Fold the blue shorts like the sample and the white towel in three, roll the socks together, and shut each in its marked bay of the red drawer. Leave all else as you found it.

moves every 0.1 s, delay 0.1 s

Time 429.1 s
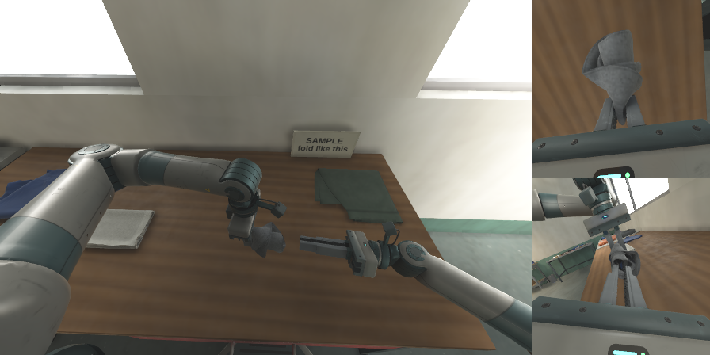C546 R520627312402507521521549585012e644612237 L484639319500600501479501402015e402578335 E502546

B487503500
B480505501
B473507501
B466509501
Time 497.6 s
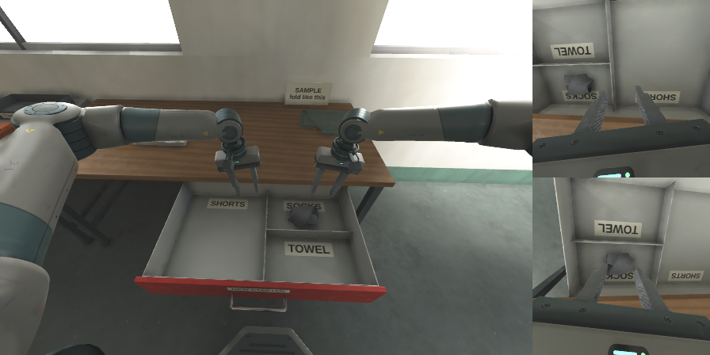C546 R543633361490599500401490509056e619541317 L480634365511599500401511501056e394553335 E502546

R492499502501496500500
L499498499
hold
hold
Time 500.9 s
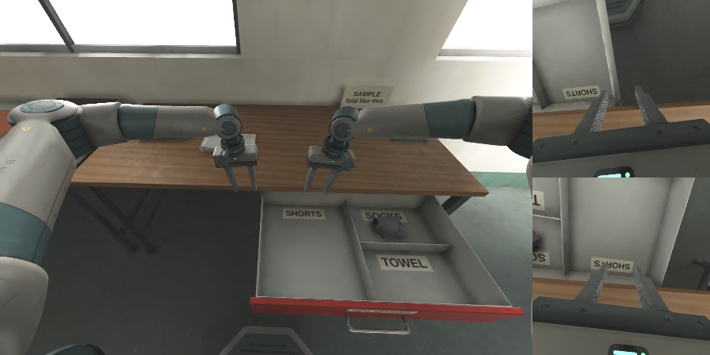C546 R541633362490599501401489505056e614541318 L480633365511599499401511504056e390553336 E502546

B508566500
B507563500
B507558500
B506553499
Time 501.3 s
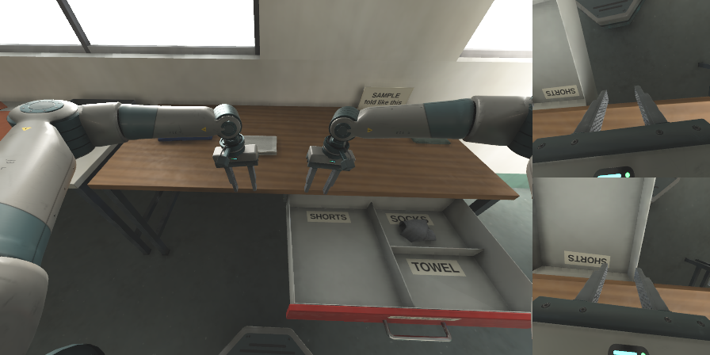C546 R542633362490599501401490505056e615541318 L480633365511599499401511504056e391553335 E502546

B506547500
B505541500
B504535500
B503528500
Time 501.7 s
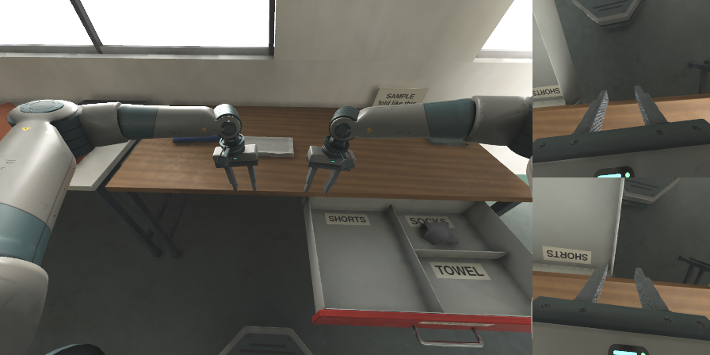C546 R542633362490599501401490505056e617541318 L480633365511599499401511504056e393553335 E502546

B502521500
B502514500
B501507500
B503502500
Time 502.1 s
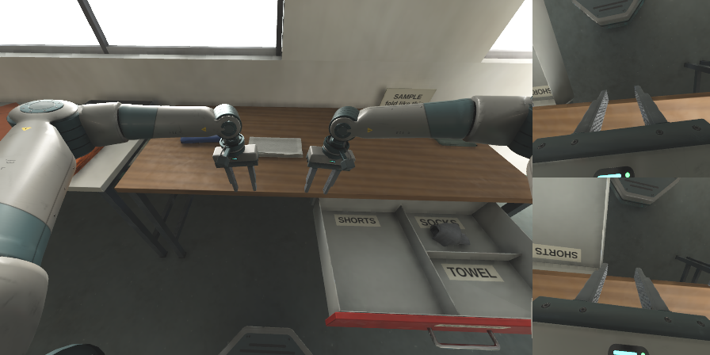C546 R542633362490599501401490505056e618541318 L480633365511599499401511504056e394553335 E502546

B507500500
B515500500
B522501500
B528502500
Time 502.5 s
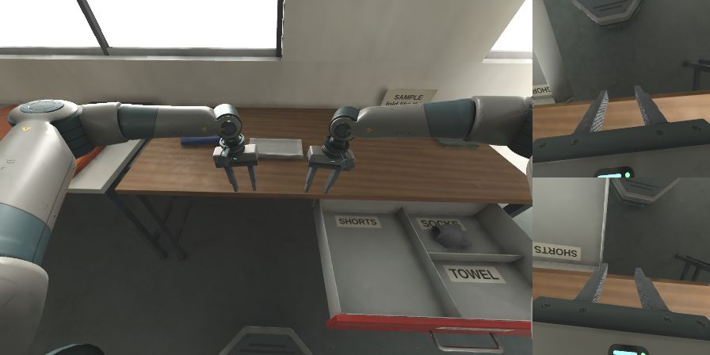C546 R541633362489599501401489505056e617542320 L480633366511599500401511505056e394553338 E502546

B534502500
B539502500
B544502500
B547503500
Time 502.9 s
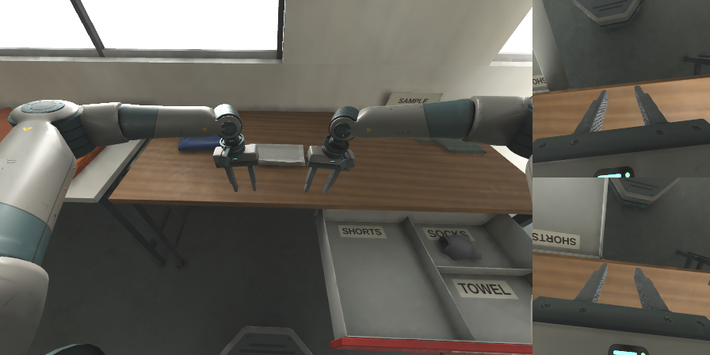C546 R541633362490599501401489505056e618541321 L480633365511599499401511504056e394553338 E502546

B550503500
B553503501
B555503501
B556503501
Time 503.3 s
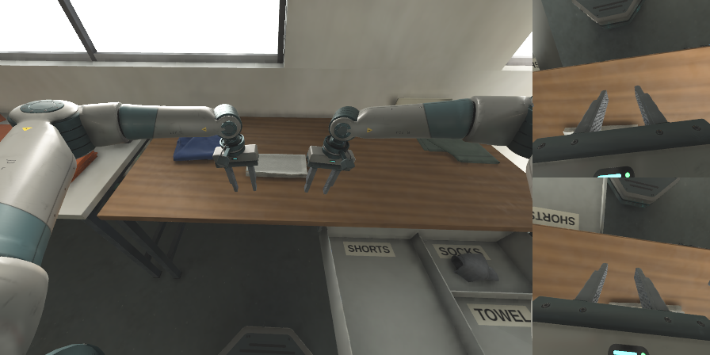C546 R541633362489599501401489505056e618541321 L480633365511599499401511504056e394553338 E502546

B555503500
B554503500
B552503500
B550502501
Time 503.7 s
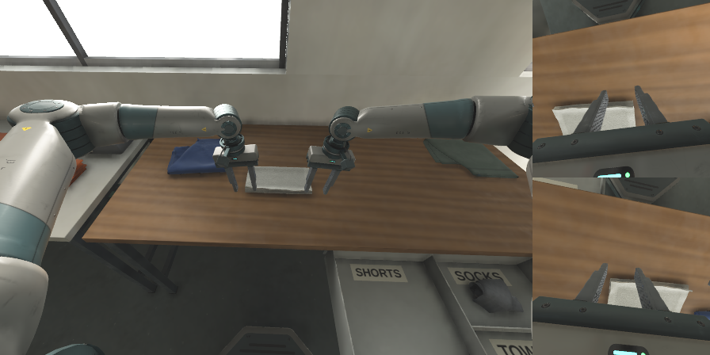C546 R541633362489599501401489505056e618541320 L480633365511599499401511504056e394553337 E502546

B546502501
B542502500
B537502500
B532502500
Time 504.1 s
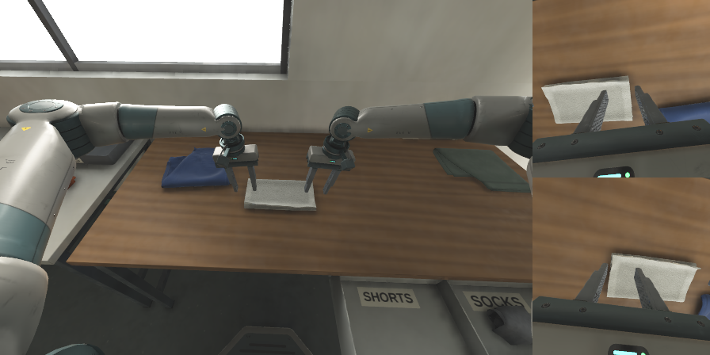C546 R541633361489599500401489505056e618541319 L480633365511599499401511504056e394553336 E502546

B526501500
B520501500
B513501500
hold
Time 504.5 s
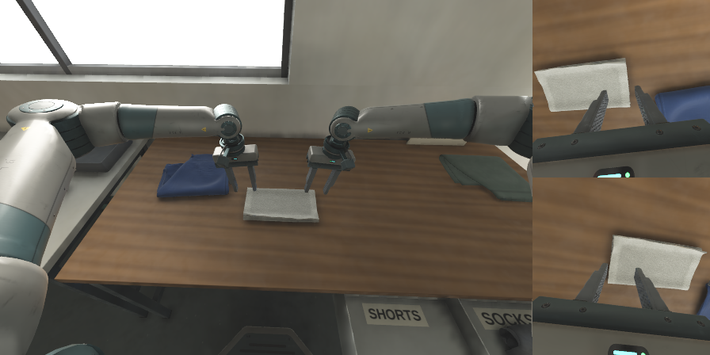C546 R541633361489599500401489505056e618541317 L480633364511599499401511504056e394553334 E502546

hold
hold
hold
hold
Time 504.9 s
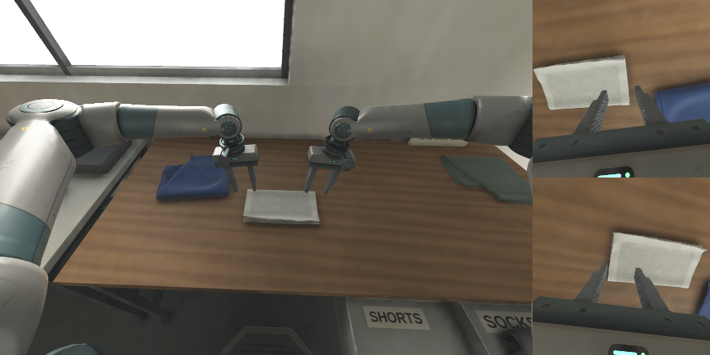C546 R541633362490599501401489505056e618541318 L480633365511599499401511504056e394553335 E502546

hold
hold
hold
hold
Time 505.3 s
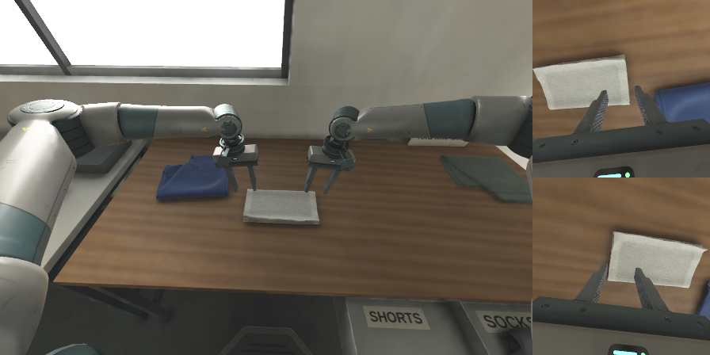C546 R541633362489599501401489505056e618541318 L480633365511599499401511504056e394553335 E502546

hold
hold
R500507499 L501507499
R500515499 L502515499
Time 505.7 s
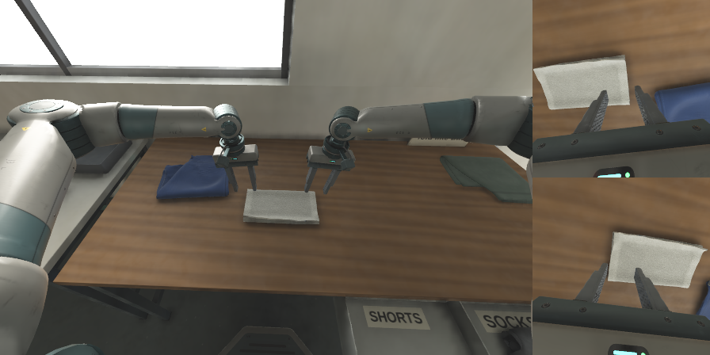C546 R541633362489599501401489505056e618542318 L480634365511599499401511504056e394553335 E502546

R501527499 L503527499
R501536500 L504535500
R501542500 L504542499500501500500
R501543500 L504543499
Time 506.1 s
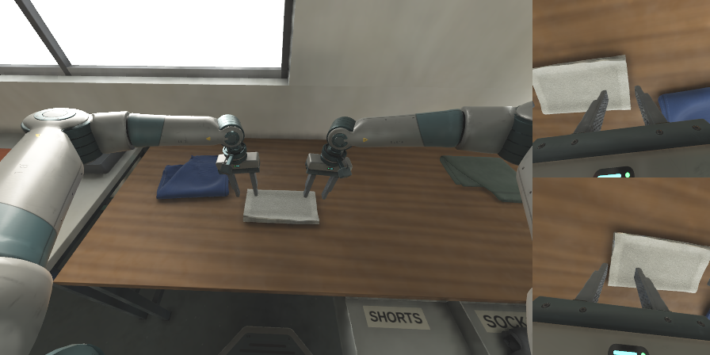C546 R542646362489599500401489505056e617548319 L481646365511599499401511505056e396559336 E502546

R501537499 L504537499
R501528499e495516503 L503528499
R500517499 L502516499501500500500
R500507499500501500500
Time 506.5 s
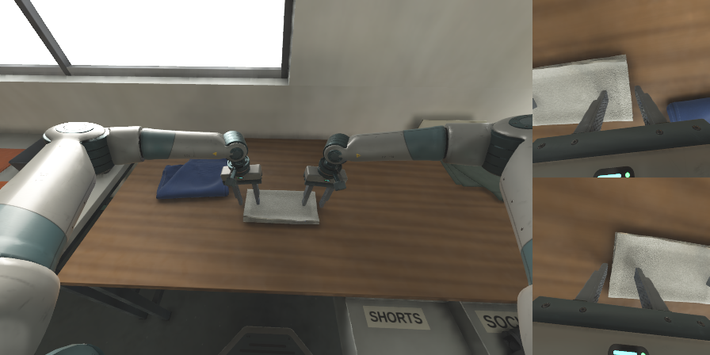C546 R542655362490599500401490505056e615554320 L482655365511599499401511505056e398566336 E502546

hold
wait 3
R499500499 L500500499
R499501499 L500501499
R499503499 L500502499
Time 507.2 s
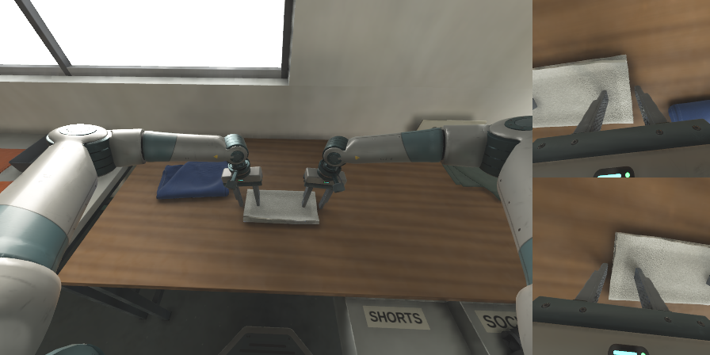C546 R542656362489599500401489506056e615555320 L482656365511599499401511505056e398566336 E502546

R500503499 L500503499
R500503499 L500503499
R499503499 L500503499
R499503499 L500503499
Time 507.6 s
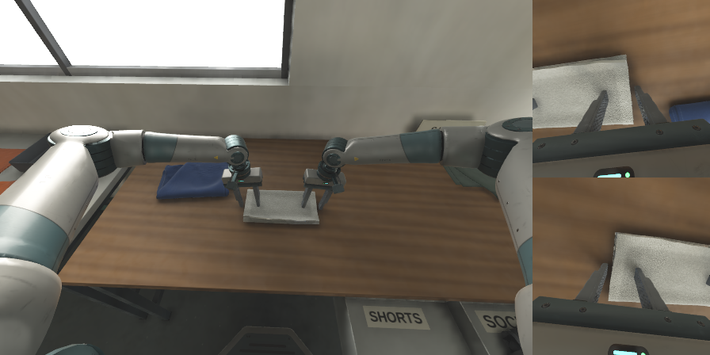C546 R542657362489599500401489506056e615556320 L482657365511599499401511505056e399567336 E502546

R499503499 L500503499
hold
hold
L500501499
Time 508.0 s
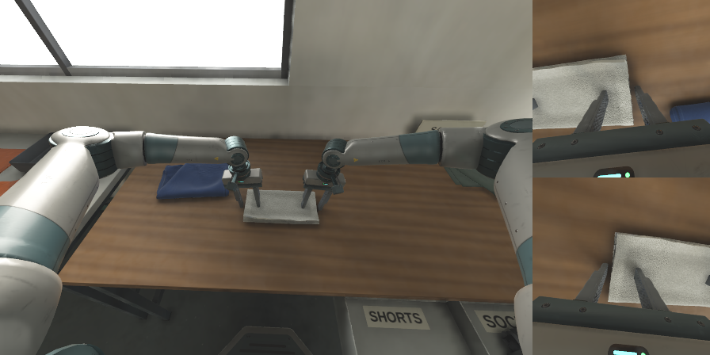C546 R542658362489599500401489506055e615556320 L482658365511599499401511505056e399568336 E502546

L500502499
R500502499
hold
L500502499
hold
hold
R500502499
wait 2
R498502499500500499460 L501502499500500501460
R496502499500500499460 L503502499500500501460
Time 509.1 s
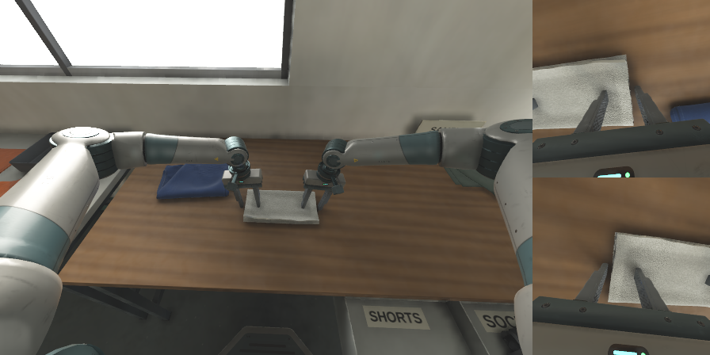C546 R542658362489599501401489506045e615556320 L483658365511599499401511505056e399568336 E502546

R495502499500500499460 L505501499500500501460
R497503499500500499491 L504502499500500501490
R496503499500500499493 L504503499500500501490
R495502499500500499493 L506502498500500501490
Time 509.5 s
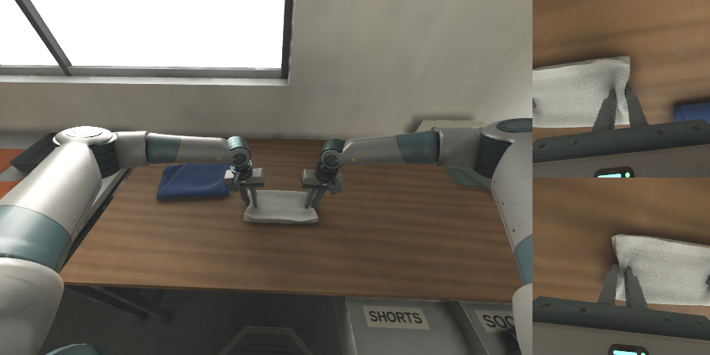C546 R540658363489599501401489506015e614556321 L485658366511599500401511506016e400568337 E502546

R493502499500500499493 L506502498500500501492
R493502499 L507502498500500501492
R492501499 L506502498500500500492
R492501499 L507502499
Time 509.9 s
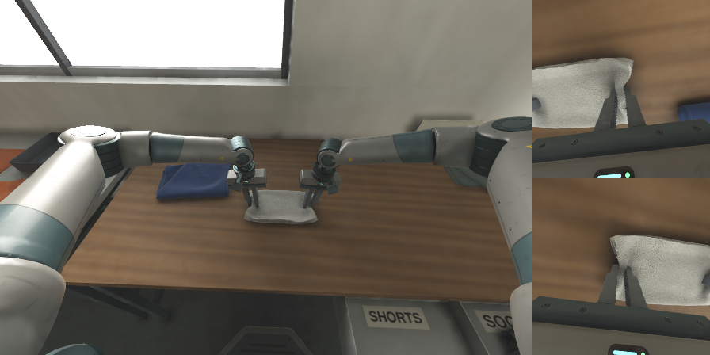C546 R538658363490599501401490506014e612556322 L486658365510599500401510506016e402568337 E502546

L506501499
hold
hold
R498501499 L501502498
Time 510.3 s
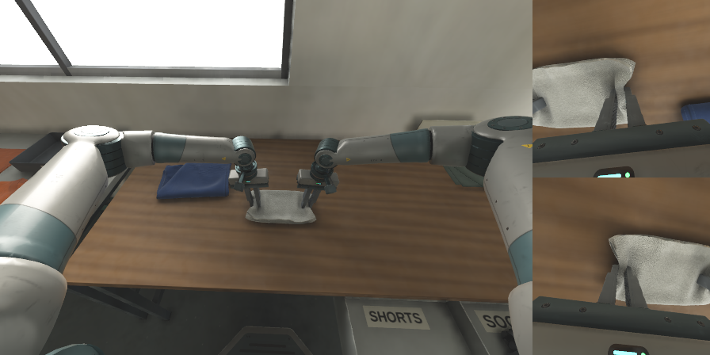C546 R537658363490599501401490505014e611556323 L488658365511599500401511506016e403568337 E502546

hold
hold
R499496499 L500497498
R499490499 L500491498
R498481499499500501500 L501481498
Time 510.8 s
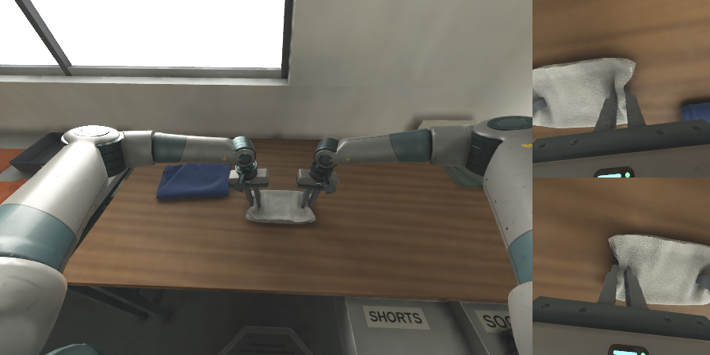C546 R536657362490599501401490505014e611556323 L488657365511599500401511506016e403568337 E502546

R498473499 L501473499
R498468498 L501468499500500501500
R499468497 L501467499
R499472498 L500472499
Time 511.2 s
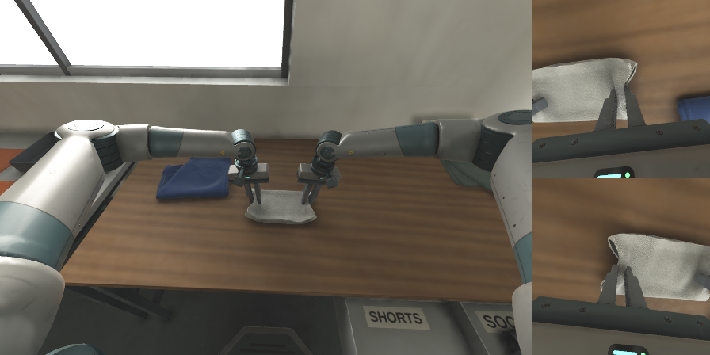C546 R536649362489599500401489506014e612551322 L488649365511599500401511506016e403562338 E502546

R499478499 L500477499
R500486499 L500487498
L500493499
R500497499
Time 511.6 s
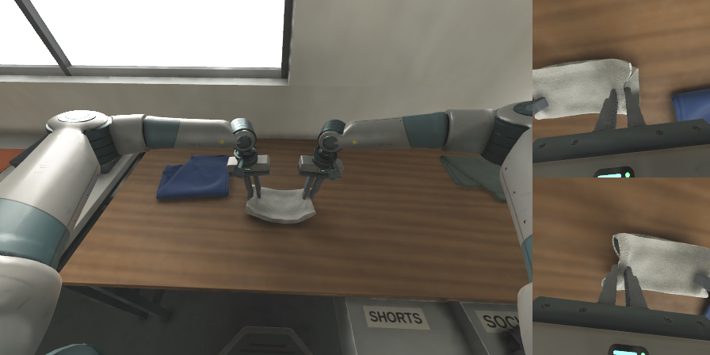C546 R536642362489599500401489506014e613548321 L488642365510599499401510506016e402559338 E502546

hold
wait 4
L500500498
hold
hold
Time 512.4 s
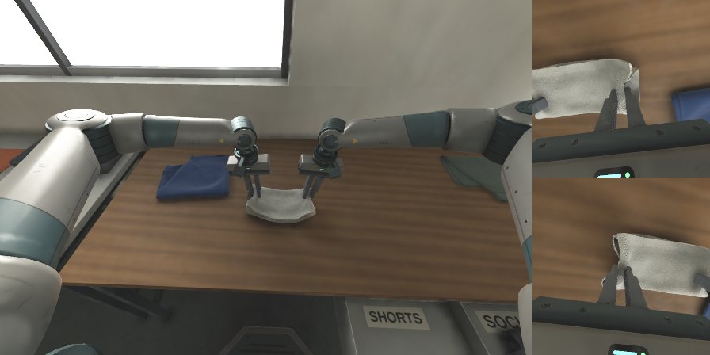C546 R536642362489599500401489506014e613548321 L489642364510599500401510506016e402559338 E502546

hold
R500491494 L499490494
R499482489 L499482490
R499475486 L499474486
R499474485500500499500e503484497 L499474484499500500500
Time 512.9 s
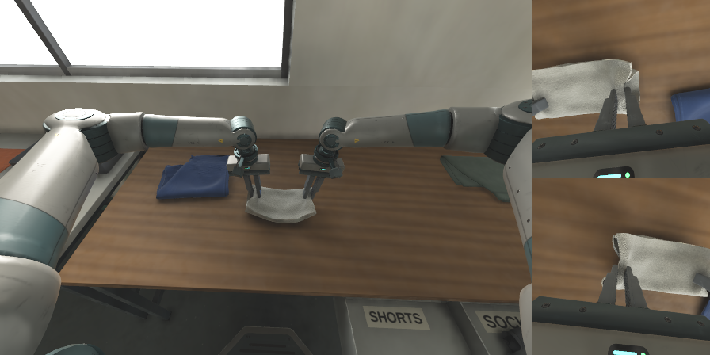C546 R536639360489599500401489506014e614545320 L488639363510599500401510506016e401557337 E502546

R499481489e502488498 L499481488
Re499492500
R500496498
hold
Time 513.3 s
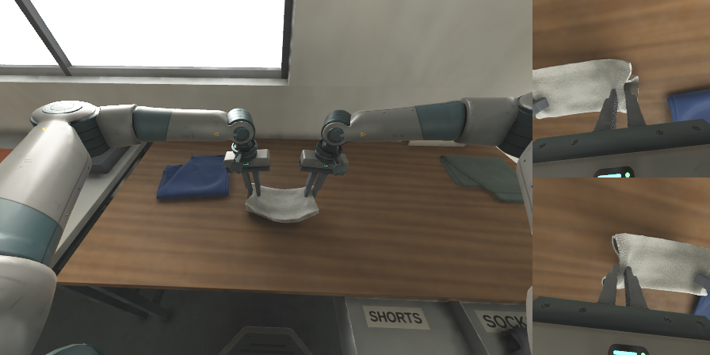C546 R536633358490599500401490505014e615542320 L488633360510599499401510506016e400554338 E502546

hold
hold
hold
hold
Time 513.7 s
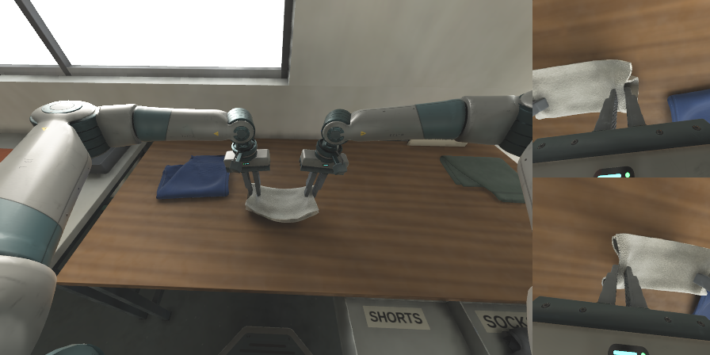C546 R536633357490599500401490505014e615542320 L488633360510599499401510506016e400554337 E502546

R500499498
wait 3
R499499499
hold
hold
B494500500
B484500500
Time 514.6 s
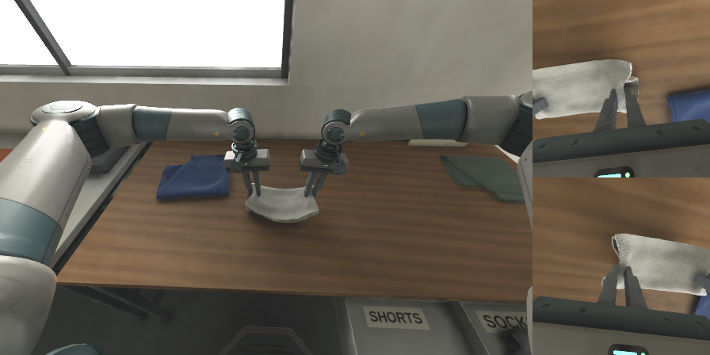C546 R535633357490599500401490506014e615541319 L488634359510599499401510506016e400554337 E502546

R500498497501500500500 B472499500
B461499499
B451499499
L500498498501500500500 B444499499
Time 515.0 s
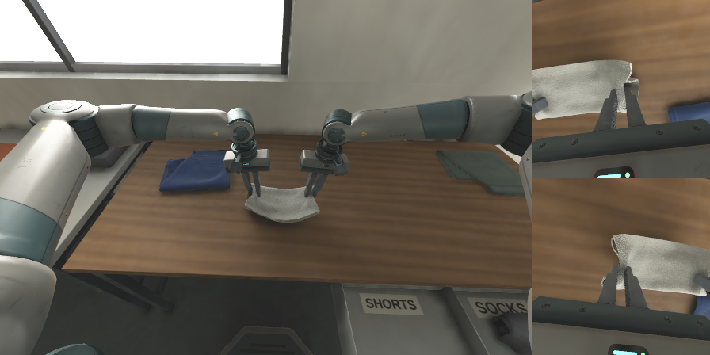C546 R535633356490599501401490505014e615541322 L488633359510599499401510506016e400554340 E502546

B438498499
B434498499
B431498499
B431498499
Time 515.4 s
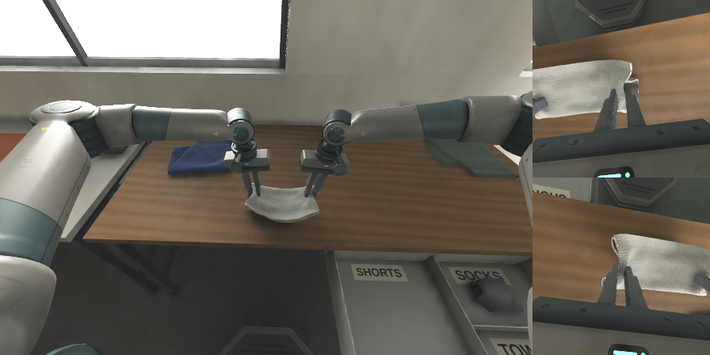C546 R535633357490599500401490505014e615541319 L488633359510599499401510506016e400554337 E502546

B433498499
B438498499
L500500500 B444499499
B452499499
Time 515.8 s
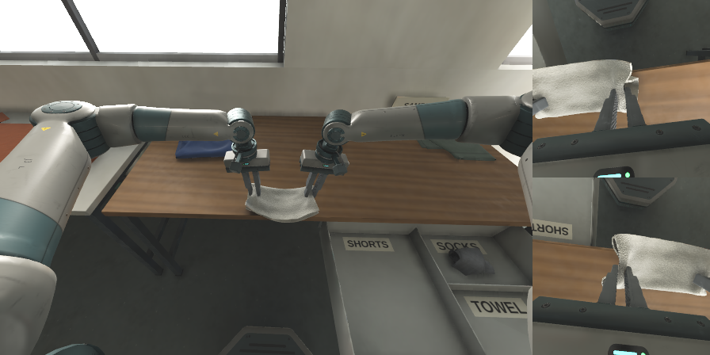C546 R535633358490599501401490505014e615542323 L488633360510599499401510506016e400555341 E502546

B461499499
B471499499
B482500500
B493499500
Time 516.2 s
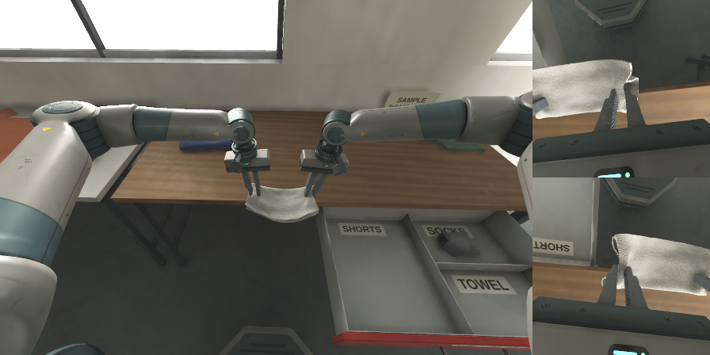C546 R535633358490599501401490505014e615542321 L488633360510599499401510506016e400555339 E502546

B499496500
B499491500
B496485500
B494478499
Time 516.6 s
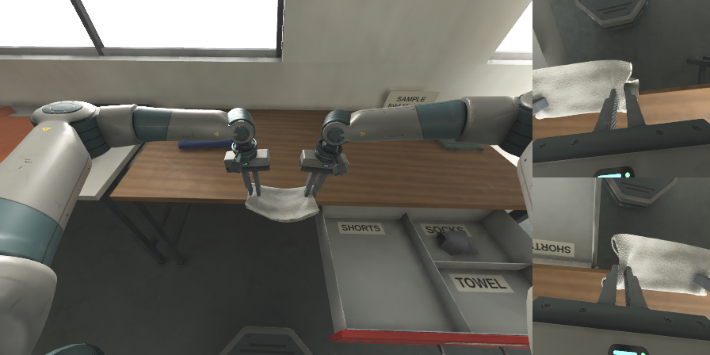C546 R536633357490600500401490506014e615541319 L489634359511599499401511505016e400554337 E502546

B492472499
B491467499
B490461500
B489456499
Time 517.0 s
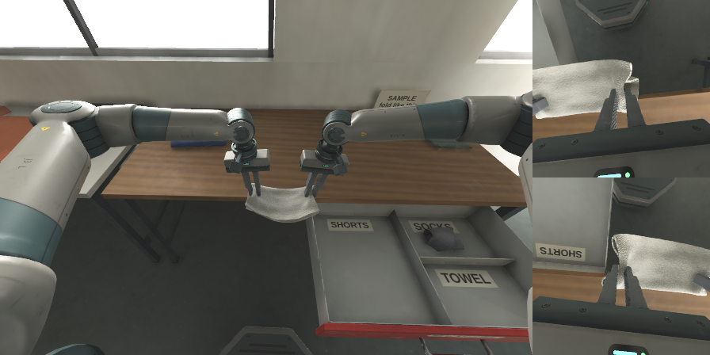C546 R536633357490599501401490505014e613541320 L489633360511599499401511506016e398554338 E502546

B488452499
B487448499
B485443499
B484439499
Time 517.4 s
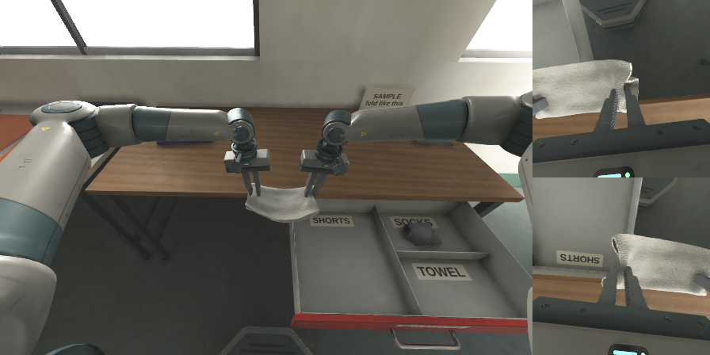C546 R536633357490599501401490505014e616541319 L489633359511599499401511506016e401554337 E502546

B483436499
B483433499
B482430499
B482429498
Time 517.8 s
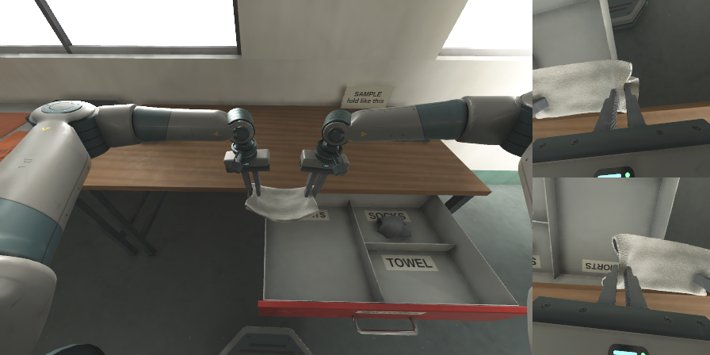C546 R536633357490599501401490505014e612541321 L488633359511599499401511506016e397554338 E502546

B481427498
B481426498
B481426499
B481426499
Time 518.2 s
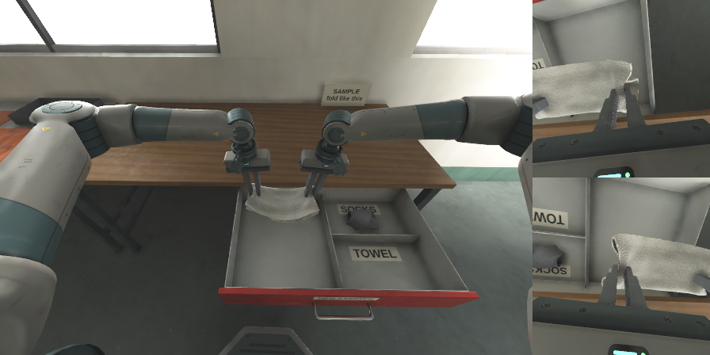C546 R535633357490599501401490505014e611541321 L488633360510599499401510506016e396554339 E502546

B481426499
B481427499
B481429498
B482431498
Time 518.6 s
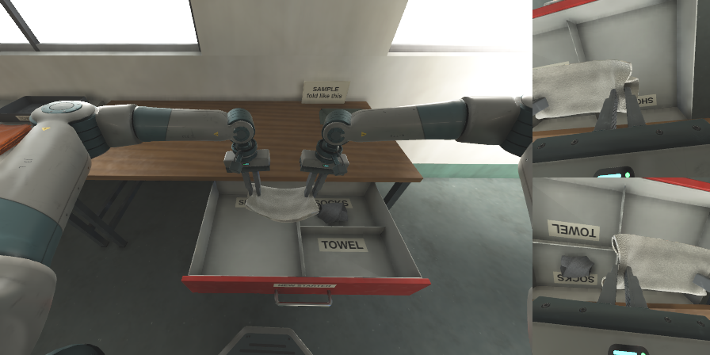C546 R535633357490599501401490505014e611542321 L488633360510599499401510506016e396554338 E502546

B483433499
B484436499
B484440499
B485444499
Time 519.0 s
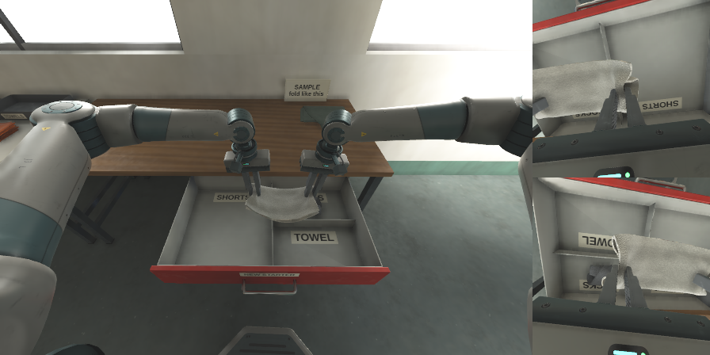C546 R535633357489599501401489505014e615542319 L488633360510599499401510506016e400554337 E502546

B486448499
B488452499
B489457499
B490462499
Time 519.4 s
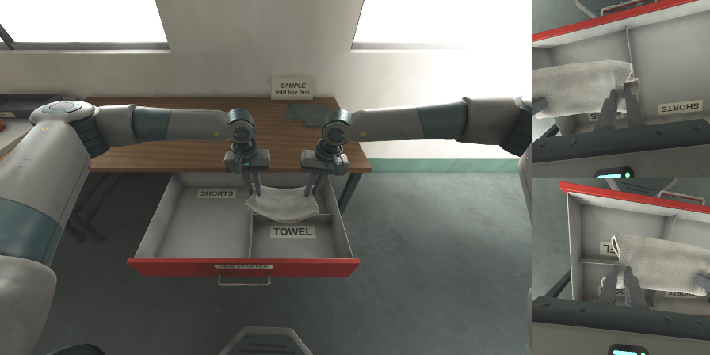C546 R535633357489599501401489505014e615542320 L488633360510599499401510506016e400554338 E502546

B492468499
B493473500
B495479500
B496485500
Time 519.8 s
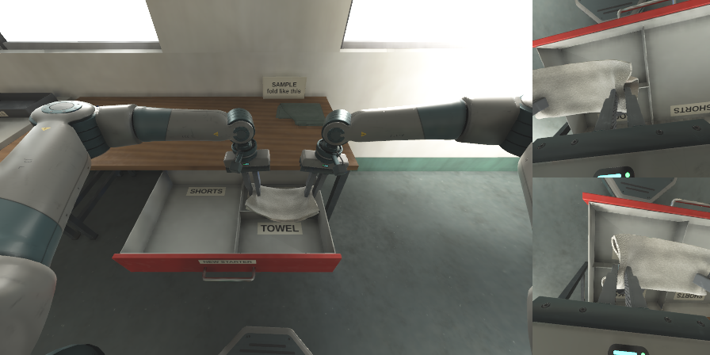C546 R535633357489599501401489505014e614542320 L488633360510599499401510506016e399554338 E502546

B498492500
hold
hold
hold
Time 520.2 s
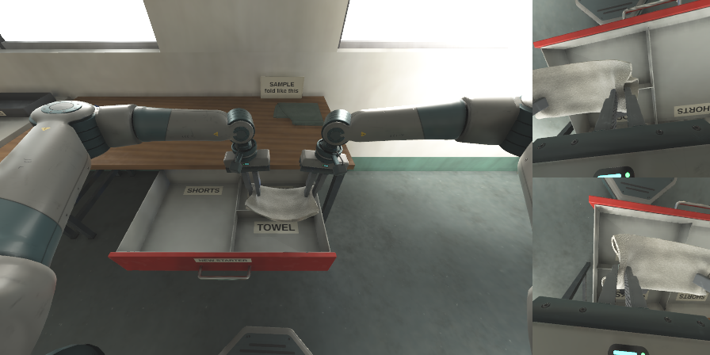C546 R535633357490599501401490505014e615542320 L488633360510599499401511506016e400554337 E502546

hold
hold
hold
hold
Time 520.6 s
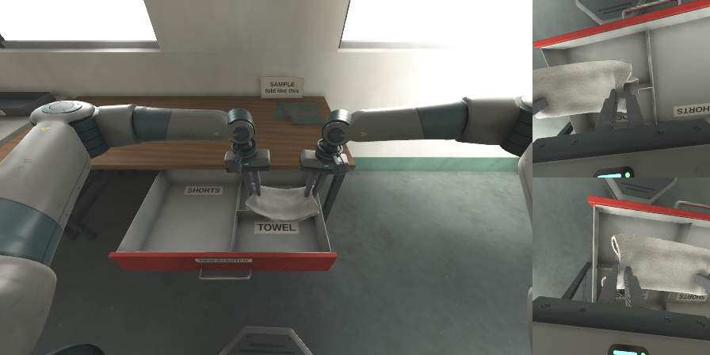C546 R535633357490599501401490505014e615541320 L488633360510599499401510506016e400554337 E502546

hold
R498504497 L498504497
R498511494 L498511493
R496520490500499499500 L497520489500499501500
R496527488 L496526486
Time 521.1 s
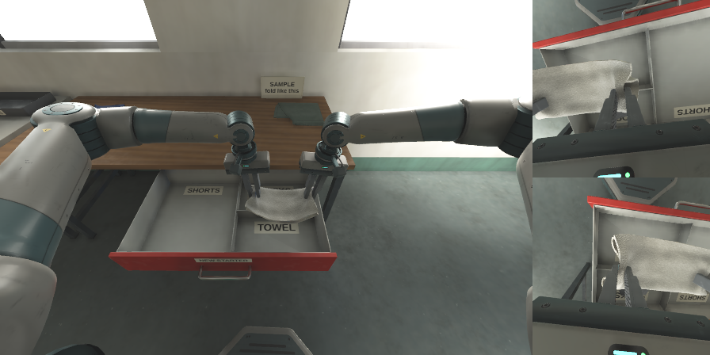C546 R535637355490600500401490505014e615543320 L488638358510599499401510505016e400556337 E502546

R495531487500499499500 L496530485500498502500
R496533488500499499500 L495532485
R496534489500498499500 L496534486
R497535490500499498500 L496534488501499501500
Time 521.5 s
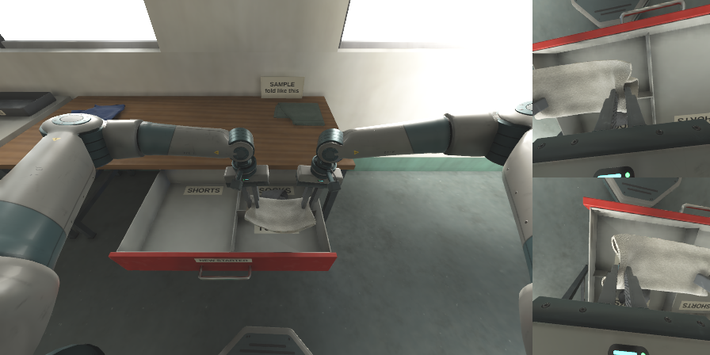C546 R533649352491600500400491503014e613550321 L486649353509600499400509504016e399562337 E502546

R497535492500499498500e490518506 L497535491501499501500
R498535494 L497535494501498502500
R499535497501499499500 L498535496
R500536498 L499535498
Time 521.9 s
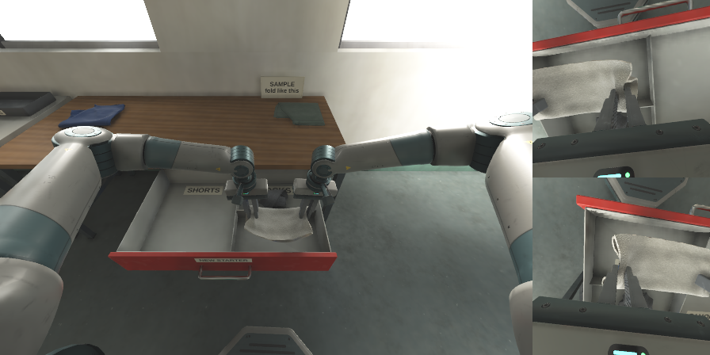C546 R533660350493600500400493503014e610556323 L486660351507600500400507502016e400569336 E502546

R500536499 L499536499
R500536498 L499536499e508520498
R500536499 L499536499
R500536499 L499536499
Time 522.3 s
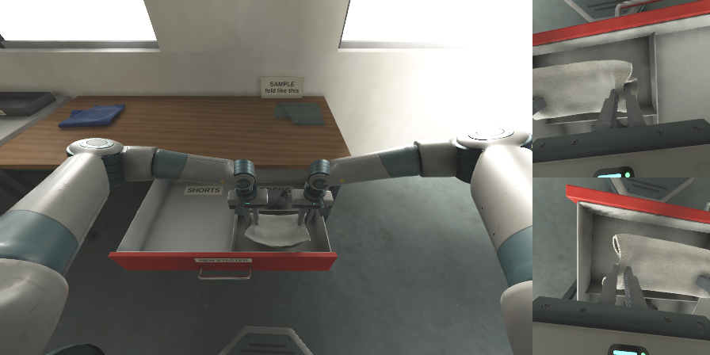C546 R533671350493600500400493502014e608564324 L485671351507600500400507502016e402576335 E502546

R500536499 L500536499
R501534499 L500534499
R500529499 L500529499
R501523499 L499523499
